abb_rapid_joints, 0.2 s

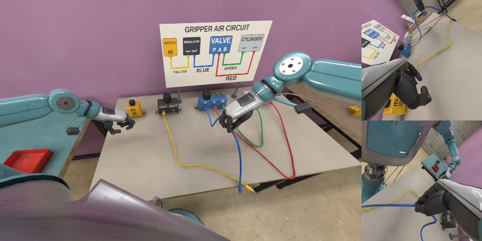R joints 104 26 -101 88 133 -67 -69, 430 -41 1068, 0 0 -100, -50 87 0, 0, tips 14 41 125, 21 49 125, 3 48 124. L joints 93 104 -105 127 96 -42 -27, 330 371 979, -1 0 -100, -73 68 0, 9, tips 18 -30 106, 18 -65 107, 7 -43 74. Torso joints 353. Base. Head 21 49. Camera 126 28 1407, 62 24 -75, 36 -93 0
T_ROB_R: MoveAbsJ [104.0,26.5,-100.7,87.8,132.5,-67.2,-68.7], vmax, fine, tool0;
T_ROB_R: g_MoveTo 0.0;
T_ROB_R: Set_thumb [14.4,40.8,124.7];
T_ROB_R: Set_index [21.4,49.4,125.4];
T_ROB_R: Set_middle [2.6,48.1,124.4];
T_ROB_L: MoveAbsJ [93.3,103.7,-105.4,127.1,96.5,-41.9,-27.3], vmax, fine, tool0;
T_ROB_L: g_MoveTo 9.3;
T_ROB_L: Set_thumb [18.1,-29.6,105.8];
T_ROB_L: Set_index [17.7,-64.7,107.3];
T_ROB_L: Set_middle [6.6,-43.0,73.6];
Set_torso [353.3];
Set_base [0.0,0.0,0.0];
Set_head [21.0,48.8];

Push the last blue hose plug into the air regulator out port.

T_ROB_R: MoveAbsJ [105.8,27.1,-101.8,91.0,130.2,-60.1,-57.6], vmax, fine, tool0;
T_ROB_R: Set_thumb [20.1,77.7,104.7];
T_ROB_R: Set_index [17.9,24.2,111.9];
T_ROB_R: Set_middle [4.9,37.6,118.5];
T_ROB_L: g_MoveTo 9.6;
T_ROB_L: Set_thumb [18.2,-29.1,105.8];
T_ROB_L: Set_middle [6.6,-43.2,73.4];
Set_head [20.8,48.8];
